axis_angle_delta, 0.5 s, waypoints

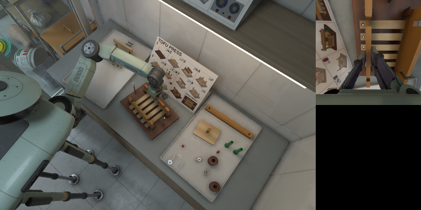R 585 -328 115, 0 -1 -100, -93 36 -1, 12. Base. Camera 138 -581 1212, 34 19 -92, 49 -87 1

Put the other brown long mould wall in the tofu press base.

position: 0.0 0.0 -0.9; gripper: 0.7
